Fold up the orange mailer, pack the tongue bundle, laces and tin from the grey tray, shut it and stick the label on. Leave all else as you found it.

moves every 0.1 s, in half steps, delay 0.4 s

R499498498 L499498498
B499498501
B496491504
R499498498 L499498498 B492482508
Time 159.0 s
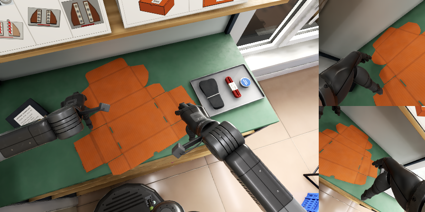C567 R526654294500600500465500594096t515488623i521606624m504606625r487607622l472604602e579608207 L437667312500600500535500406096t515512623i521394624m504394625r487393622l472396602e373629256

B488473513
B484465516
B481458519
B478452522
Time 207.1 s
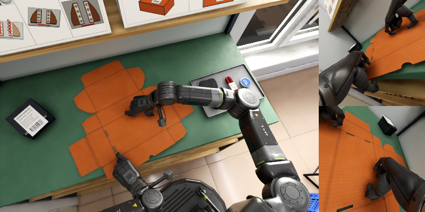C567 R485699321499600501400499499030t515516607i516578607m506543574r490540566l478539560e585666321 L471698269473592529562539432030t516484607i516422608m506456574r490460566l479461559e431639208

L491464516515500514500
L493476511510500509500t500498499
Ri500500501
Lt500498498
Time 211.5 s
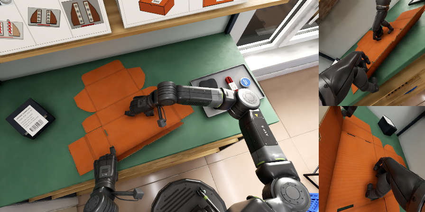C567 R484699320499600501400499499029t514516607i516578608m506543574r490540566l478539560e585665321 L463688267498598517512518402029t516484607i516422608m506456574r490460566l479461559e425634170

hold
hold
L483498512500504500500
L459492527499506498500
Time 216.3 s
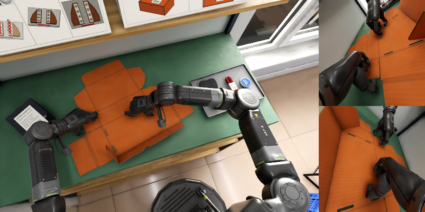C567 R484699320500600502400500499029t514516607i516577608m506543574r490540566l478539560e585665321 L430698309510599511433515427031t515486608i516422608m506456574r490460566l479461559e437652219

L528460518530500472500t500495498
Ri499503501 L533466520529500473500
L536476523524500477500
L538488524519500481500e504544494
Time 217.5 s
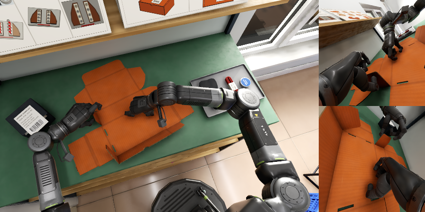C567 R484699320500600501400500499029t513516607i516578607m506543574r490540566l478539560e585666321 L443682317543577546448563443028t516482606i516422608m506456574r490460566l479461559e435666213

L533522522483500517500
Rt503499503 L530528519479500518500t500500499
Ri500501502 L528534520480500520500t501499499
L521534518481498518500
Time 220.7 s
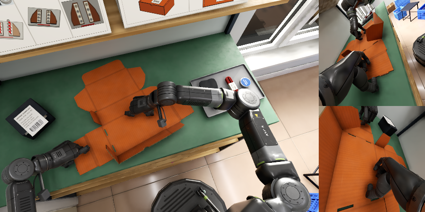C567 R484699320499600502400499499030t514516607i516578608m506543574r490540566l478539560e585665321 L425698276510599508422513439029t516484607i516422608m506456574r490460566l479461559e425658189

L504488505505500490500e499496496
L502476506513500483500
L505468507519500476500t501498499
L510462509522500471500
L517456513523500469500t500497499
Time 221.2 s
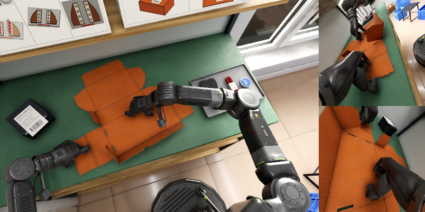C567 R484699320499600502400500499030t514516607i516578608m506543574r490540566l478539560e585665321 L426698276512599509422515440031t515485607i516422608m506456574r490460566l479461559e425658189

L525456517525502468500t500496499
L531462521525502468500t500496499
Rt503502503 L537472525522502471500t500495499
Rt503502502 L542482528517502475500t500495499
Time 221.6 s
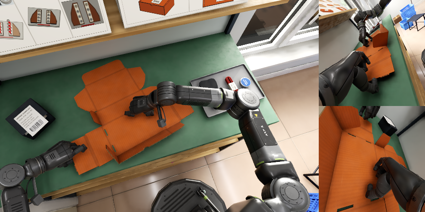C567 R484699320500600502400500499030t514516607i516577608m506543574r490540566l478539560e585666321 L426691277528594521426535442032t516486608i516422608m506456574r490460566l479461559e425660187

Rt503503502 L545494531512502481500t500497499e509536507
L542502529508502487500e510536509
Ri499501501 L529510522t500504501e507528508
L511510513501500496500t500507502
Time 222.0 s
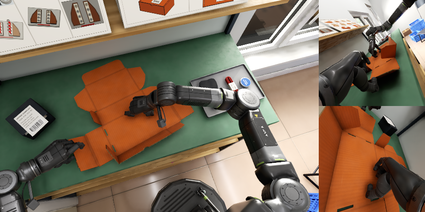C567 R484699320500600502400500499030t514516607i516578608m506543574r490540566l478539560e585666321 L430682279545582535435557450028t516482606i516422608m506456574r490460566l479461559e425663186

Lt500504501
Ri500500501 Lt500503501
Rt504501503
hold
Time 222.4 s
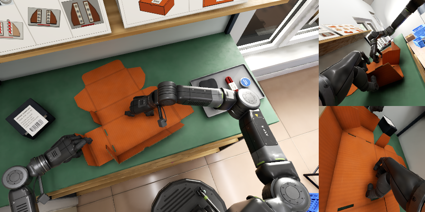C567 R485699320499600501400499498029t514517607i516579607m506543574r490540566l478539560e585666321 L437681283550577538439563453027t516481606i516422608m506456574r490460566l479461559e426669188

hold
L514482510
Ri499500501 L530464519
Ri499500501 L547452530
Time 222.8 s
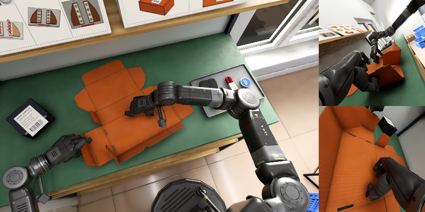C567 R484699320499600502400499498029t514516607i516578607m506543574r490540566l478539560e585666321 L437680283551577539439564453030t516485607i516422608m506456574r490460566l479461559e427669187

L558456537497500503500
L568462542t500499499e502480523
L571474543497500503500
L571486543497500503500t500499499
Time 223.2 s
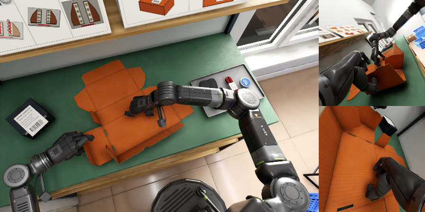C567 R484699320500600502400500498029t514516607i516578607m506543574r490540566l478539560e585666321 L441676285551577539439564453031t516485607i516422608m506456574r490460566l479461559e426668188

L569498543497500503500
L566508542497500503500
L560514538e508498527
Ri499499501 L536512523499498503500e504496516
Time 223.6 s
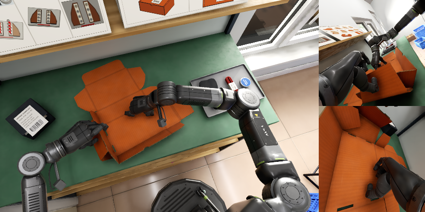C567 R484699320500600502400500498029t514516607i516578607m506543574r490540566l478539560e585665321 L455669293549579537437561452029t516484607i516422608m506456574r490460566l479461559e427664193

L505504507
L467492484
L434482464499500503500
L415476454496500506500
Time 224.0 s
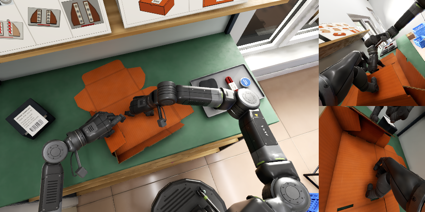C567 R484699320500600502400500498029t514516607i516578607m506543574r490540566l478539560e585665321 L468670301547581535436559451029t516483607i516422608m506456574r490460566l479461559e429664200

Rt503502503 L416468456494502506500e488466472
L428450464492500507500t500501500
L443436472491500510500
L469452485
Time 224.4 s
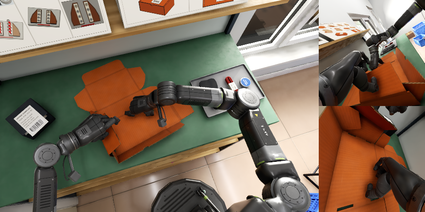C567 R484699320499600502400499498029t514516607i516578608m506543574r490540566l478539560e585665321 L460668296545582535435557450029t516483607i516422608m506456574r490460566l479461559e428663197

L488480496
hold
hold
L474514488494500506500
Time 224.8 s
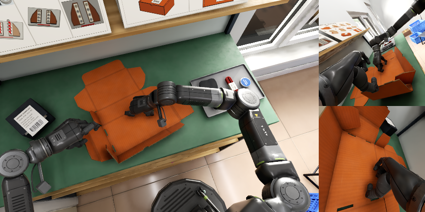C567 R484699320499600502400500498029t514516607i516578608m506543574r490540566l478539560e585665321 L446657288540586531432551447029t516484607i516422608m506456574r490460566l479461559e426655194

L448528474488500515500
L437548467487500517500
L442564470487500517500e496500484
Rt502502503 L448578474487500517500e496504484
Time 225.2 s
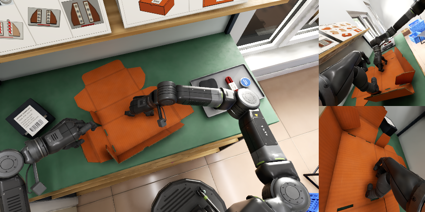C567 R484699320499600502400499498029t514516607i516578608m506543574r490540566l478539560e585665321 L446656288540587530431550447029t516484607i516422608m506456574r490460566l479461559e426653194

Ri499500501 L453580476487500517500
L460584478485500516500
L464588483485500516500
L475590490487500517500
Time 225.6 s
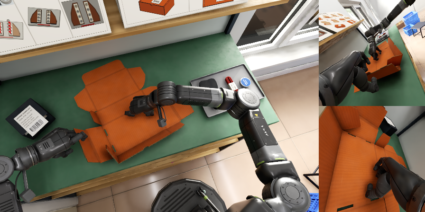C567 R484699320499600502400500498029t514516607i516578608m506543574r490540566l478539560e585665321 L433667281529593522426536443029t516484607i516422608m506456574r490460566l479461559e425653192

L485594493487500517500e501518496
L493576498
L499554503
L506528506
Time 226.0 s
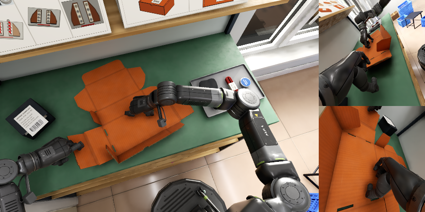C567 R484699320499600502400499499029t514516607i516578608m506543574r490540566l478539560e585665321 L425685276518598513423522440029t516484607i516422608m506456574r490460566l479461559e425656190

L512512509
L514508510
L515508512
hold
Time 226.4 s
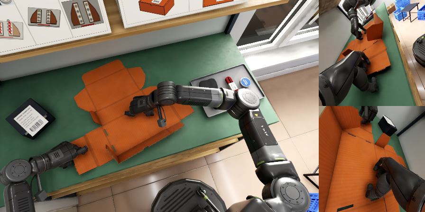C567 R484699320499600502400500499029t514516607i516578608m506543574r490540566l478539560e585665321 L423698275512599509422515439029t516484607i516422607m506456574r490460566l479461559e425660189

hold
Lt501500500
hold
hold
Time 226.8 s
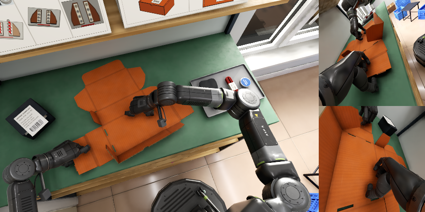C567 R484699320499600502400499499029t514516607i516578608m506543574r490540566l478539560e585665321 L426698277511599509422514439029t515484607i516422607m506456574r490460566l479461559e425660189

Ri500501500 L506506504
L509506507i500499500
Lt501501500
hold
Rt502502503i500500501
Li500501500
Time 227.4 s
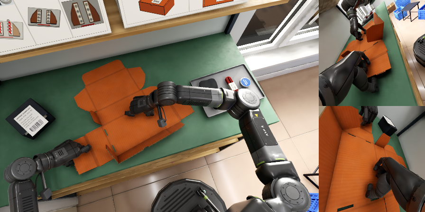C567 R484699320499600502400500499029t514516607i516578607m506543574r490540566l478539560e585665321 L427698277511599508422514439029t516484607i516422608m506456574r490460566l479461559e425660190

hold
L503508503
L506508504t501500500
Rt502501503i500499501 L506508506
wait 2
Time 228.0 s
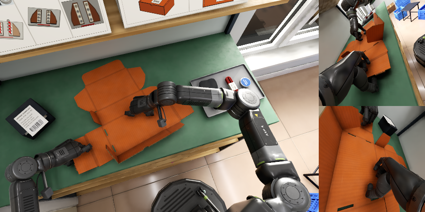C567 R485699320500600502400500499029t514517607i516578607m506543574r490540566l478539560e585665321 L427698277511599509422514439030t516484607i516422608m506456574r490460566l479461559e425660190

hold
L504508505
L508508506
hold
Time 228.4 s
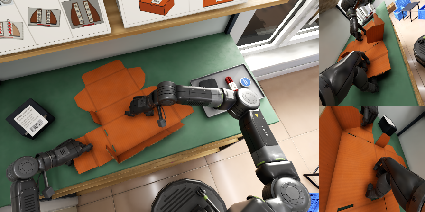C567 R484699320500600502400500499029t514516607i516578607m506543574r490540566l478539560e585665321 L428698278511599509422514439030t516484607i516422607m506456574r490460566l479461559e425660190

hold
L501508504
Ri500499501
hold
L501502504502500495500
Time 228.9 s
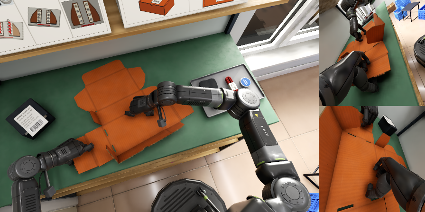C567 R484699320500600502400500499029t514516607i516578607m506543574r490540566l478539560e585665321 L429698278511599509422514439030t516484607i516422608m506456574r490460566l479461559e425660190

L504494505510500486500
L505484507517500477500
L505476507520500472500
L506470506522500471500t499500500
L511466507523500470500e500514489
L511460507523500470500
L512458509522500471500
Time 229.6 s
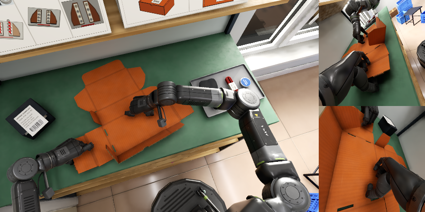C567 R484699320500600501400500499029t514516607i516578607m506543574r490540566l478539560e585665321 L430697279519597515423524441030t517484607i516422608m506456574r490460566l479461559e426662189

L515458512518500474500
L522460515516500479500
L520470514510500486500
L509486507
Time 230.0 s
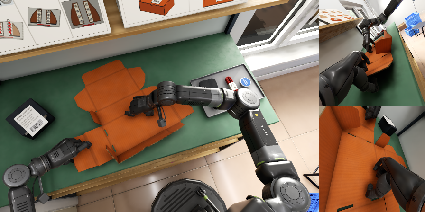C567 R484699320500600502400500499029t514516607i516578607m506543574r490540566l478539560e585665321 L433689280538588529431548446029t516484607i516422608m506456574r490460566l479461559e426666187

hold
hold
L514482510
L528464520
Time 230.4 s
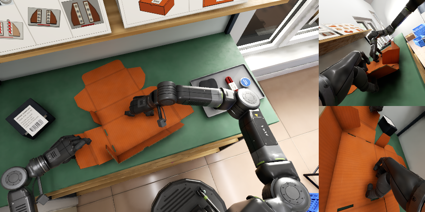C567 R484699320500600502400500499029t514516607i516578607m506543574r490540566l478539560e585665321 L437681283550577539439563453030t516484607i516422608m506456574r490460566l479461559e426669187

L547454530
L558458537499500503500e498478518
L568468542497500503500
L574480546495500504500t500498499
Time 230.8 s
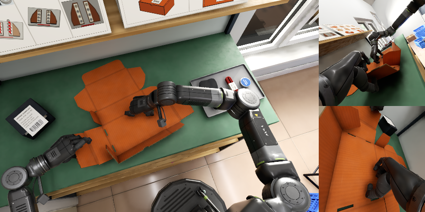C567 R484699320500600502400500499029t514516607i516578607m506543574r490540566l478539560e585665321 L438679283551577539440564453030t516484607i516422608m506456574r490460566l479461559e426668187

L576492547
L574502546496500501500l501501500
Ri499500501 L569510543496500501500t501498499e509498531
L562512537t501497499r499500500e508496529
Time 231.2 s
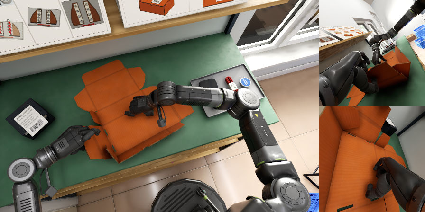C567 R484699320500600502400500499029t514516607i516578607m506543574r490540566l478539560e585665321 L448670289549578538438562453031t516485607i516422608m506456574r490460566l479461559e426664191

L542510528e506500517
L517506511499498498500t501493497e502504506
L478498491497498499500t501491497r500501499e495502487
Rt502502503 L444486473497498499500t502491496e491494474
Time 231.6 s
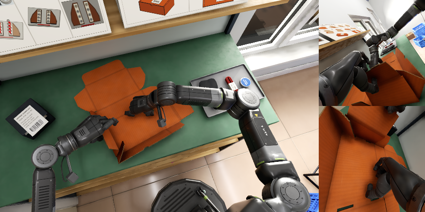C567 R484699320500600502400500499029t514516607i516578607m506543574r490540566l478539560e585665321 L463669298547581536436559451032t516487608i516422608m506456574r490460566l479461560e428663198

L421474458496498501500t501492496r500502498l500499500e488484466
Rt502502503i499501501 L414466454495498504500r500502498e487474471
L427448462494500506500r500502497e491460486
L441436472492500507500t500502500e495452498
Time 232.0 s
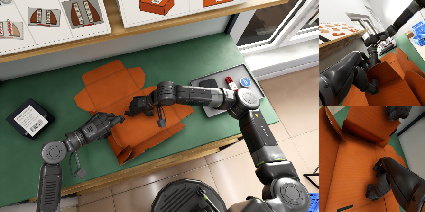C567 R484699320500600502400500499029t514516607i516577608m506543574r490540566l478539560e585665321 L465670299545582535434557451032t515486608i516422608m506456574r489458568l479462560e428662199

Ri500501501 L467452484494500506500t500505502r501500500
Lt499505502
L496500501
hold
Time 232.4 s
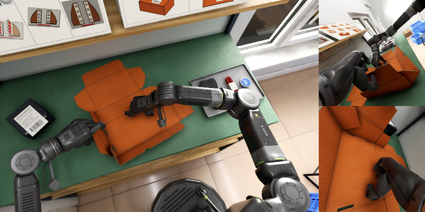C567 R484699320499600502400500499029t514516607i516578607m506543574r490540566l478539560e585666321 L450663290542585533433553449024t517479605i516423608m506456574r490460566l479461559e426657194

hold
R502528499t503498505i499504505 L513508506494500506500
R502518499t503497506i499504506 L527516510488498513500
R502506499i499505507 L548518521486498515500
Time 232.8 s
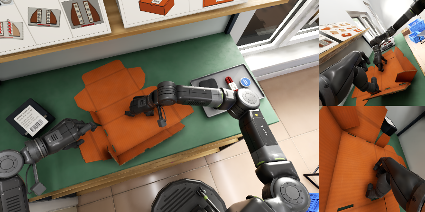C567 R484699320499600501400499499029t514516607i516578607m506543574r490540566l478539560e585666321 L446656288540587530431550447029t516483607i516423608m506456574r491460566l479461559e425652194

R504490499t502500501i499503502 L562518531487498517500
R504458499t501502499i500498498m500500499r500500499l500500499 L570528535487500517500
R508422497500502500500t500509496i501491495m500500497r500500497l501500497 L566536531487500517500e513484536
R522404486501510504500t501515495i503484493 L557548524487498517500e511488532
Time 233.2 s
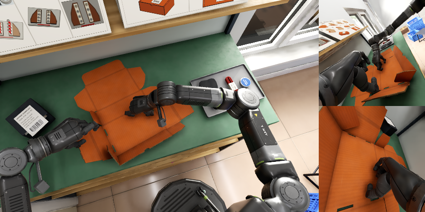C567 R484698320500600501400500499029t514516609i516577609m506543574r490540566l478539560e585665321 L448658289536590527429545445029t516484607i516423608m506456574r491460566l479461559e426651194

R542412474503518508500t500497498i500503498m500500501r500500501l500500501e537458508 L547562519487498517500e511496530
R564440464501524508500t500493499i499508500l500500502 L531574515487498517500
R579460459501526508500 L519578510487498517500
R586478454501524508500 L510584505486498515500
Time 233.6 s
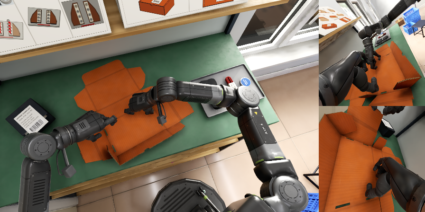C567 R485690321500600501400500499026t515518609i516575609m506543573r490540565l478539559e584662321 L460664295524595518425530441029t516484607i516423608m506456574r491460566l479461559e427648201

R587484452501524508500 L507584502486500515500
R588488449500524506500 L504578499488500515500e509514518
R586496450502526506500 L502570499492498513500e507510514
R576522456502526506500 L501556497494498508500
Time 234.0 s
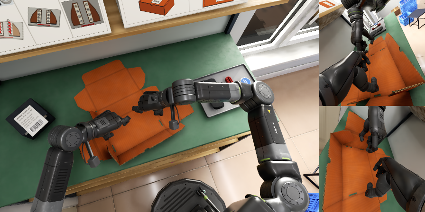C567 R496677314495600502401494514028t516517607i516577607m506543574r490540566l479539559e596655323 L466679298512599509423515438029t516484607i516423608m506456574r491460566l479461559e430649206

R560552466500524506500 L501542497
R535578479500524506500 L499530498
R514586491500524506500 L499530498
R500560500501514504500 Li500500501
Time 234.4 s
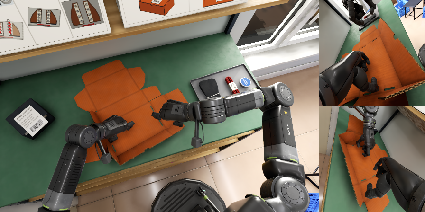C567 R514674304489599506406488531029t516516607i516578607m506543574r490540566l479539559e612654321 L467695299501600501423501436029t516484607i516423608m506456574r491460566l479461559e431652209

R497524503501506502500 L499532498t501501501
Li500500501
R498500501
Lt500502501
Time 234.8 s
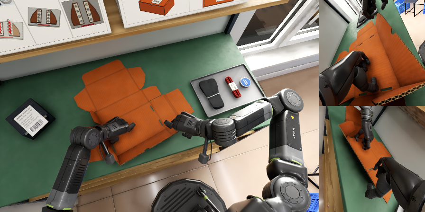C567 R522688299485599509414483547029t516516607i516578607m506543574r490540566l479539559e620661318 L467699298500600500423500436029t516483606i516422607m506456574r491460566l479461559e432653210

R496492518499498498500
R493480547 Li499500502
R486474560497492499500e516476498
R476478553497484499500 Lt500502501
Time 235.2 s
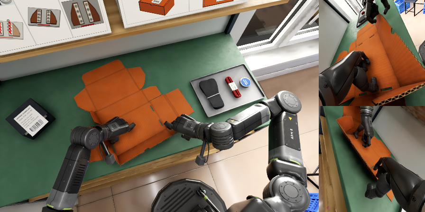C567 R522691299485598509415482550029t516516607i516578607m506543574r490540566l479539559e621663317 L467699298499600500423500436029t516483607i516422607m506456574r491460566l479461559e432653210

R467482537500478500500
R459482527501474502500 L499532498i499499502
R452484519501474502500
R446488511500474500500 Li499498502
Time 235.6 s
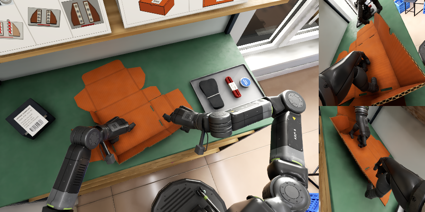C567 R521687308485599508413483546029t516516607i516578607m506543574r490540566l479539559e623660317 L467699298499600500423499436029t516484607i516423607m506456574r491460566l479461559e432653210

R445492501500474500500
R446494492500474500500t501501500
R448498480500474500500 Li499497502
R453502470500474500500
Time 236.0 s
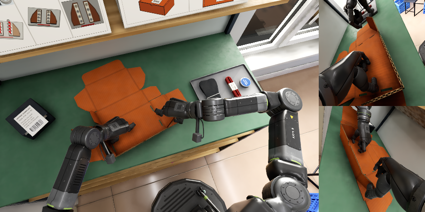C567 R512684313484599505406483530030t516516607i516578607m506543574r490540566l479539559e619659318 L467699298499600500423499436029t516484607i516423607m506456574r491460566l479461559e432653210

R459506464500474500500t501501499 Lt501502500
R466508457500476500500
R472514453500476500500 Li499496502
R482518451500474500500
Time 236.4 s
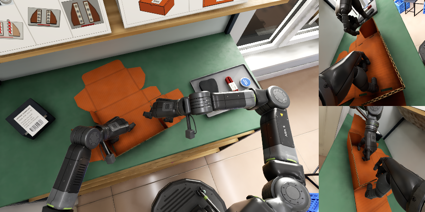C567 R502683310483599502402483511030t516516607i516578607m506543574r490540566l479539559e609660321 L467699298499600500423499436029t516484607i516423607m506456574r491460566l479461559e432653210

R492516460498480501500e487504500
R498508482498490501500t500499500 Lt501502501
R497496520
R495488568499498498500
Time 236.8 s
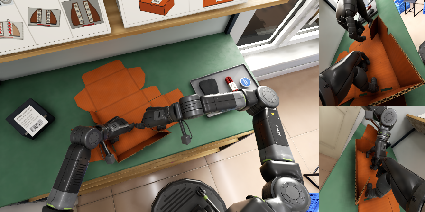C567 R495685300483599499402483493029t516517607i516578607m506543574r490540566l479539559e601662322 L467699298499600500423500436029t516484607i516423607m506456574r491460566l479461559e432653210

R496484601501498497500 Li499495503
R499488615501496497500
R503494616499496498500
R509500614499496498500
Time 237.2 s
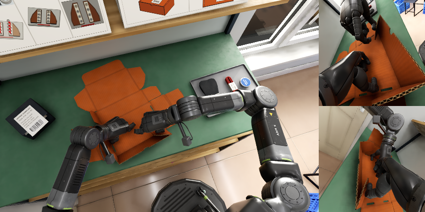C567 R494686300483599497402483486029t516516607i516578607m506543574r490540566l479539559e599662322 L467699298499600500423500436029t516484607i516423607m506456574r491460566l479461559e431653210

R514512612501496497500
R518522610
R522538603501496497500 Li498494503
R525556593e489512498
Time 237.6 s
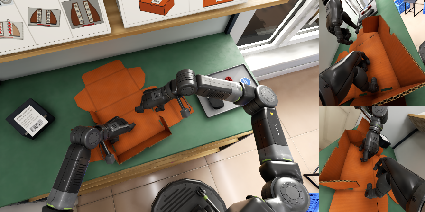C567 R495684322485599497403485484029t516516607i516578607m506543574r490540566l479539559e599661322 L467699299499600500423500436029t516484607i516423607m506456574r491460566l479461559e431653210

R519562565502496499500e492514496
R511556532
R498538505
R490518495 Li498493502
